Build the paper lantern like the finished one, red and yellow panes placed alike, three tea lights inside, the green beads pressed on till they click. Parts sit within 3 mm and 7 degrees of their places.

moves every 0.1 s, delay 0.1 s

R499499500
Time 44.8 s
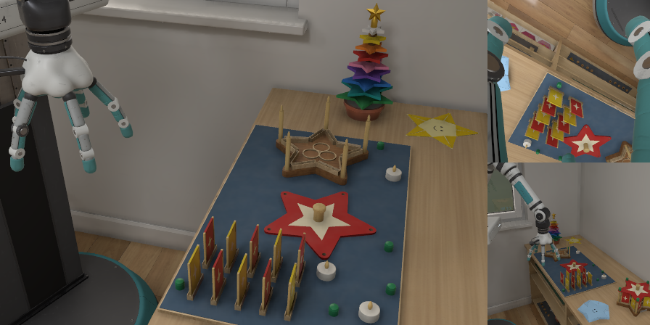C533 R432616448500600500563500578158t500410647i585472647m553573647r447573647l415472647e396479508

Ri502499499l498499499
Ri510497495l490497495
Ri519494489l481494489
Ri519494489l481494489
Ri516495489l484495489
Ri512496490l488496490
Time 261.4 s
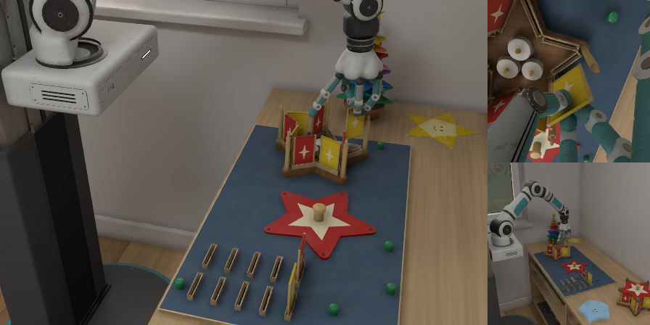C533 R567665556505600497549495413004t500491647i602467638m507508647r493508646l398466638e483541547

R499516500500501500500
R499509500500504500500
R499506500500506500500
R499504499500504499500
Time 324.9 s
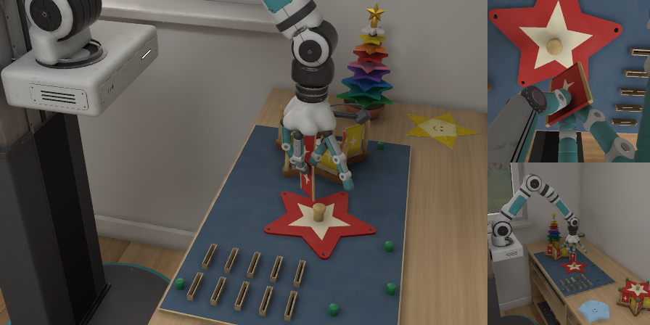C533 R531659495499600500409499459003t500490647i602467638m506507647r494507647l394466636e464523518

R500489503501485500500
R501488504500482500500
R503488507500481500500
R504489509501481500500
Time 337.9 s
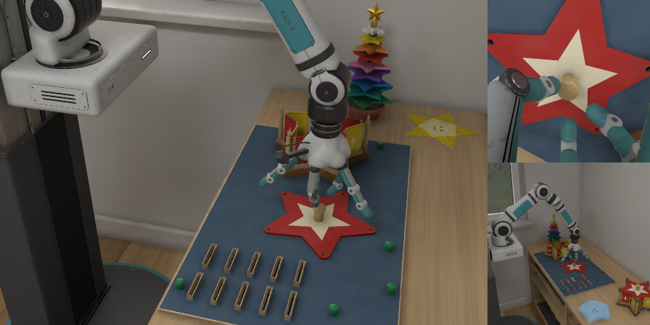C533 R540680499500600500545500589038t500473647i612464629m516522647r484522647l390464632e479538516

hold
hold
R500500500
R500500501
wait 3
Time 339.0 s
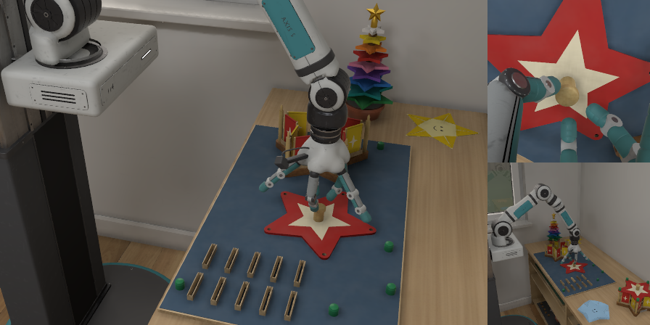C533 R540685499500600500545500589038t500473647i612464629m516522647r484522647l390464632e481541516

R499516499
R499512499
R499507500
hold
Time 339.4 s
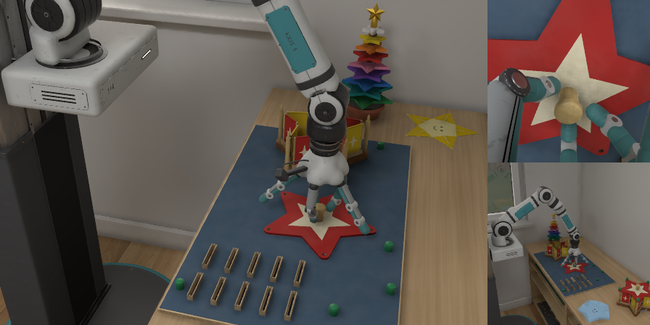C533 R540691499500600500545500589038t500473647i612464629m516522647r484522647l390464632e483545515

R499500500
Rt500503500m499498500r502498500l497499497
Rt500506500m497495500r503495500
Rr503495500
Rt500506500m496495500r504495500
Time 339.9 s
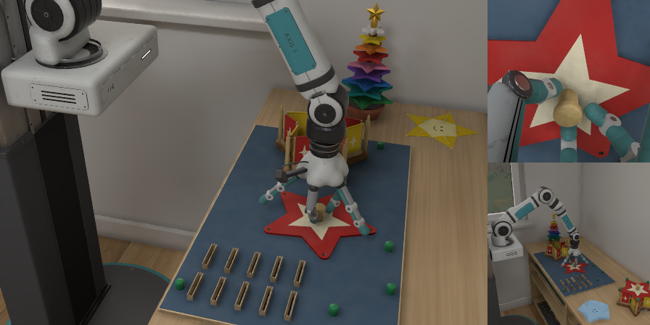C533 R540691499500600500545500589030t500478647i612464629m514519647r486519647l390464632e484545515

Rt500506500m496495500r504495500
Rt500506500m496495500r504495500
Rt500506499m496495499r504495499
Rt500501499m496495499r501499499
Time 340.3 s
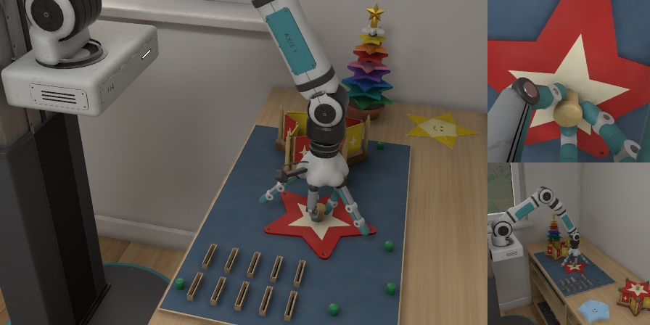C533 R540691499500600500545500589019t500483648i612464629m510514647r489515648l390464632e484545515

Rt500507496m496495497r505493496l498499498
Rt500521487i496501504m489485489r512483488l500499500
Rt500532477i494502505m484478480r518476480l503501503
Rt500527482m486482485r515480484l506502505
Rt500525483i494502505r514480485l507503506
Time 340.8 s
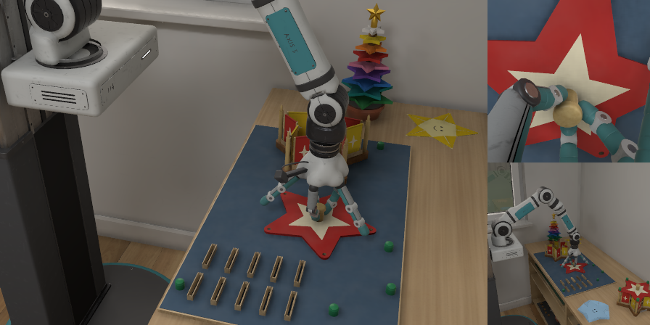C533 R540691499500600500545500589015t500485646i607465634m509512646r490514647l392465634e484545515

Ri494502505m487482486l507502505
Ri494502505l505502504
Ri494502504l504501503
Ri494502504l504501503
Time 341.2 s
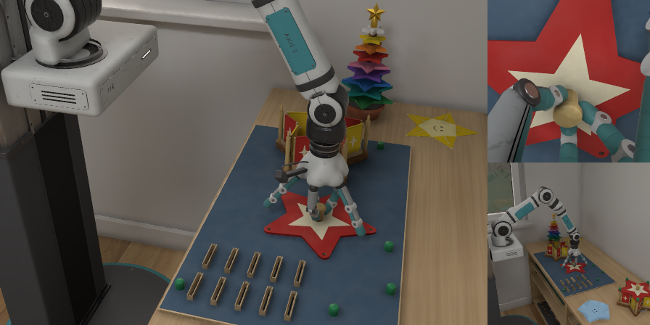C533 R540691499500600500545500589015t500485646i601467639m509512646r490513647l399467639e484545515

R499497499l502501501
R499487499500499500500i495502503
R499474500500498500500
R499459500500496500500
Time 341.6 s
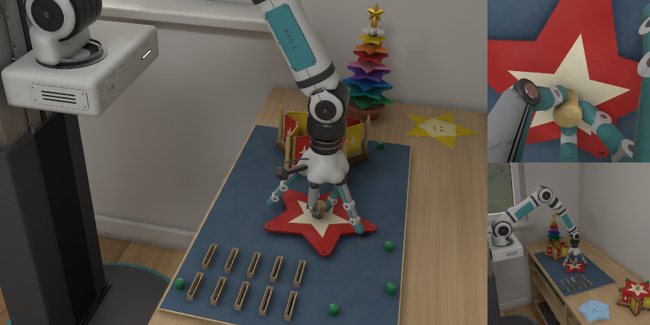C533 R540686499500600500544500590015t500485646i595469642m509512646r490513647l405469643e481541516

R499450501500494500500t500527481i497501502m486481484r515479483
R500446504500494500500t500529479i497501501m484478482r516476481
R501449511500494501500t500532475m483476479r518474478
R503456523500493501500t500533473m482475477r519473476
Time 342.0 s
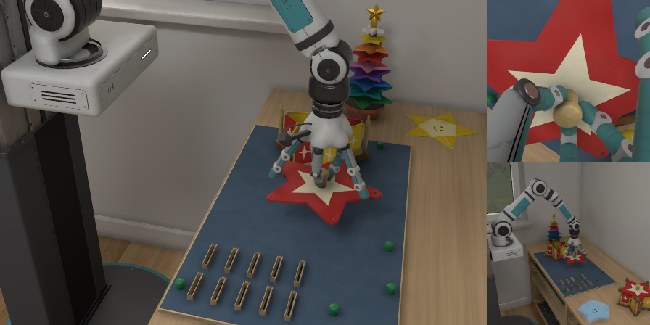C533 R540664501500600500536500593015t500485646i592470644m509512646r490513647l405469643e471529520

R504465535500493500500i497501501
R504475545500494500500t500533474
R505483550501494500500
R505491551501493500500
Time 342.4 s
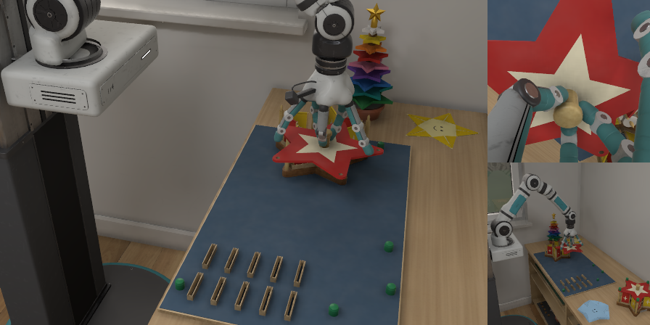C533 R543653519500600499527501596015t500485646i589471645m509512646r490514647l405470643e467523529

R506496551501493500500
R506499552501494500500
R506500552500494500500
R505503552500493500500
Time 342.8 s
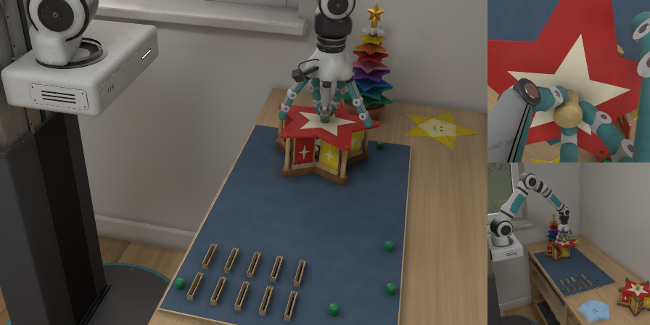C533 R546652542499600499517501599015t500485646i589471645m509512646r490514647l405470643e468524539

R504506550501494500500
R503510539501495500500
R502512525501496500500
R501508512
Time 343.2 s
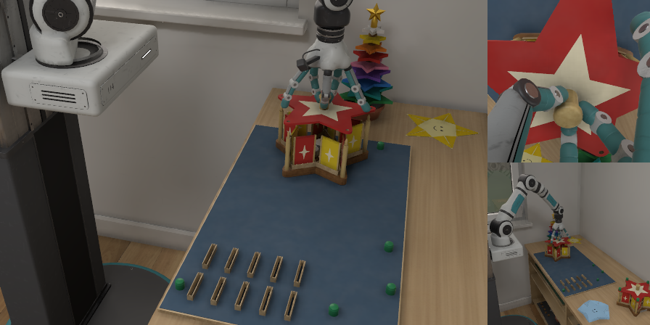C533 R548657559499600499509501600015t500485646i589471645m509512646r490514647l405470643e471528546

R499502503
Rt500528480i498500501m484478482r516476481l496498497
Rt500524484m487481485r514479484
Ri499500501
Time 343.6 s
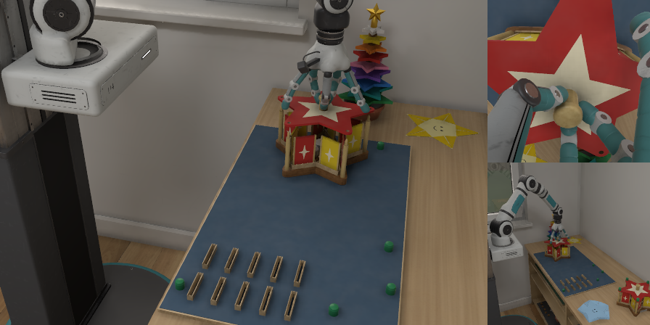C533 R548657560499600500509500600015t500485646i588471645m509512646r490513647l406469643e472528547

Rl495499497
R499501499500500499500
R498504499501500498500
R498506499501499498500
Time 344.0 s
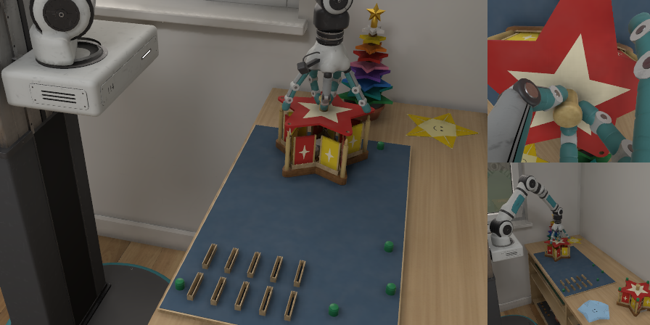C533 R548659560500600501509499600015t500485646i588471646m509512646r490513647l402468641e472528547

R498506498i501500499l499499499
R499506499
R499506499
R499506499t500526482m486480484r514478483
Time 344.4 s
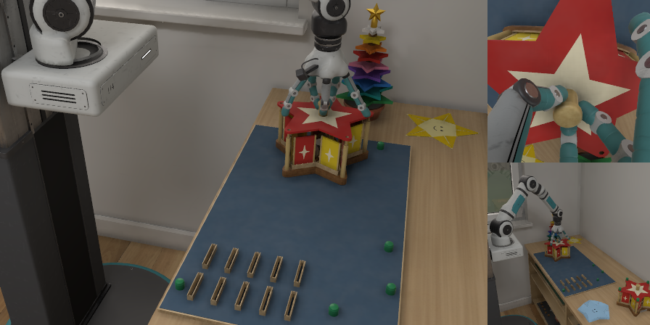C533 R548662560501600501508499600015t500485646i589471645m509512646r490513647l403468642e473529547

R499506499t500529479m484478481r516476480
R499505499t500532476m483476479r518473478
R499504500t500533474m482475477r519473476
R499503500
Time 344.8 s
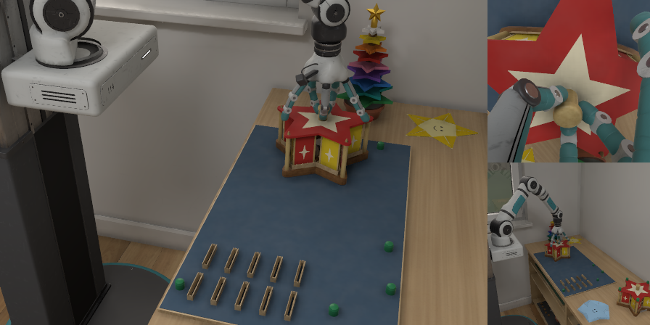C533 R548665560501600501508499600015t500485646i589471645m509512646r490513647l403468642e474531547

hold
R498499499
hold
hold
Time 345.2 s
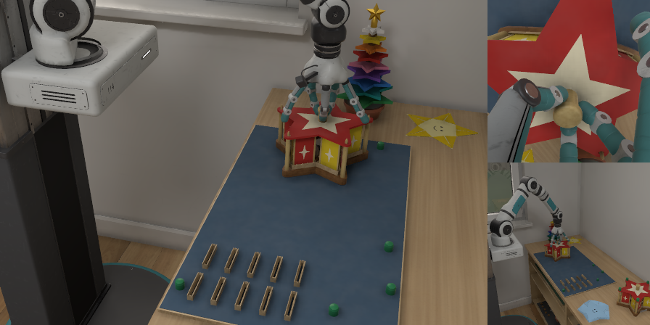C533 R547665560501600501508499600015t500485646i589471645m509512646r490513647l404468642e475531547

hold
Rt500526482m486480484r515478483
Rt500509495m495493495r505492495l499500499
Rt500499500m500501500r500501500l499500500
hold
Rm500501500r500501500l498499499
Rt500500499m500500499r500500499
Rt500498499i502499499m502502499r498502499l499499499
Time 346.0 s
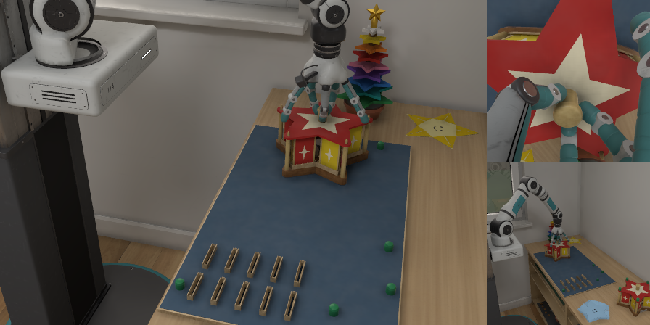C533 R547665560501600501508499600020t500483647i589471645m510514647r489515647l403468642e475531547

Rt500493499i509497495m505506499r496505499l495498496
Rt500489500i516495491m507508500r494508499l491497493
Rt500492501i516495490m505506501r496505500l491498494
Rt500497501i514495490m502503501l486496489
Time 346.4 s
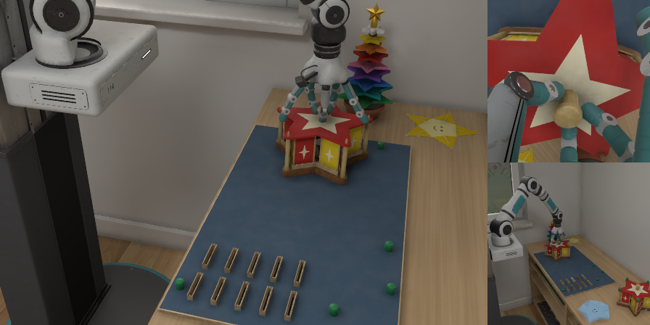C533 R547665560501600501508499600034t500475646i599468640m515520646r485520646l402468641e475531547

Ri510497492
Rl494498495
Rl496499497
Ri502499498l496499497
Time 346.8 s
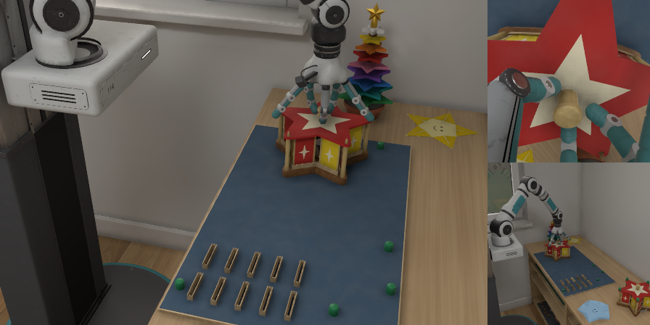C533 R547665560501600501508499600037t500474647i611464631m516521647r484522646l392465634e475531547

hold
Rl496499496
R499497499l497499497
R499486499
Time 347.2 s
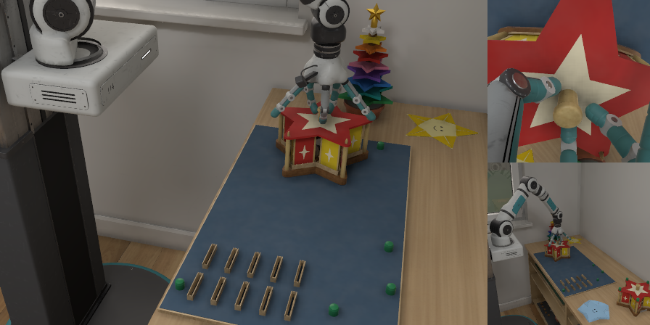C533 R547665560501600501508499600037t500474647i613463629m516521647r484522646l390464632e475531547

R499473498500501500500l496499496
R501467491500506500500l497499497
R503469480501511500500t500502500m499498500r501499500l498499498
R506480464501514500500t500504500m497496500r503497500
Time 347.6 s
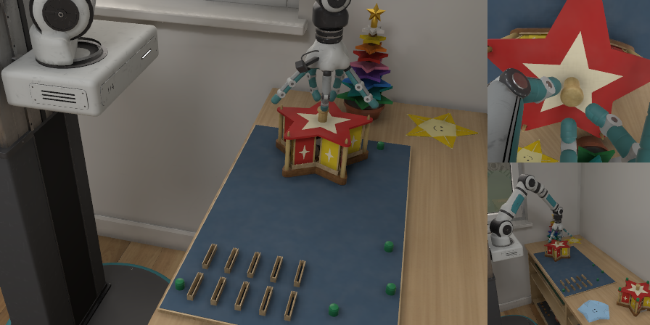C533 R548653556501600501516499599037t500474647i613463629m516521647r484522646l389464631e469525544

R508492451500516500500
R508498444500517501500t500501500m499499500r500499500
R508499444500517501500t500506497i498501502m497495497r503496498l500500499
R509499444500517500500t500501500i501500500m499500500r501498500l498499498
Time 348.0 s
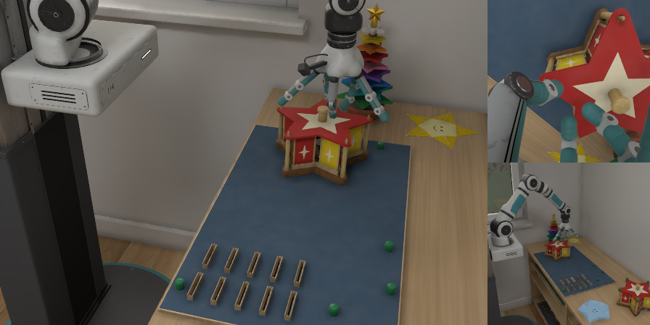C533 R552651534501600502540498592029t500478646i613463629m513518646r486519646l389464631e471526535

R508500444499517500500
R508499444499517500500m501502501r500500501
R509499445499516500500
R509500445500516500500
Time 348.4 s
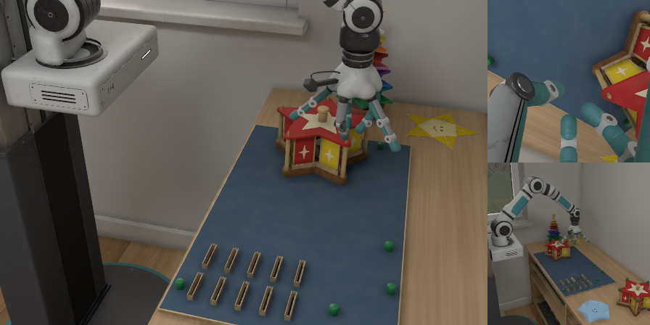C533 R557651510501600501561499579028t500478647i612464630m513518646r487518646l387463629e474530525

R508501444500517500500
R508502444499517500500
R509504444499517500500
R509507445500517500500
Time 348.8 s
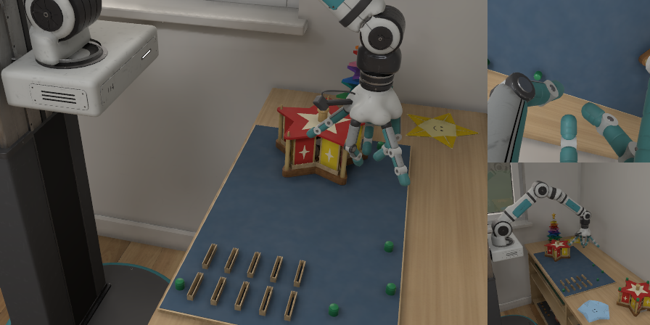C533 R561652486500600501579499561028t500478647i612464630m513518646r487518647l387463629e478537514

R508510446500517500500
R508515447499516500500
R508519449499516500500
R507526452499517500500
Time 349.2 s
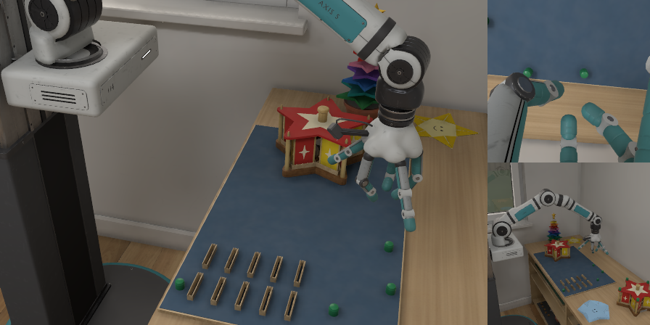C533 R565659463499600501592500539028t500478647i612464630m513518646r487518647l387463629e482551502

R506532457499517500500
R505540465499517500500
R503544474499516499500
R501541485499514499500
